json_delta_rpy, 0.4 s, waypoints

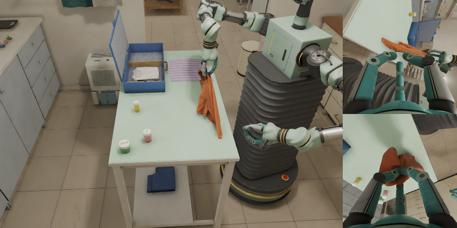R 480 -40 1077, 0 0 -100, -21 98 0, 4, tips 0 -5 148, 9 6 148, -12 7 149. L 424 319 983, 50 -78 -37, 60 0 80, 16, tips 0 16 147, 14 -8 147, -13 -8 146. Base. Camera 1008 1060 1855, -22 -72 -66, -96 30 -1

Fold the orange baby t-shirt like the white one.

{"right": {"position": {"x": -28.4, "y": -3.8, "z": 16.0}, "rotation": {"roll": 0.0, "pitch": -0.1, "yaw": 3.3}, "grip": 0.10, "thumb": {"thumb_x": 0.0, "thumb_y": 19.3, "thumb_z": -11.6}, "index": {"index_x": -22.9, "index_y": -13.8, "index_z": -16.6}, "middle": {"middle_x": 24.6, "middle_y": -15.0, "middle_z": -16.9}}, "left": {"position": {"x": 0.6, "y": -0.6, "z": -0.4}, "index": {"index_x": 0.1, "index_y": -0.1, "index_z": 0.1}, "middle": {"middle_x": -0.2, "middle_y": -0.1, "middle_z": 0.1}}, "base": {"forward": -0.3, "left": -0.4, "turn_left": 0.0}}
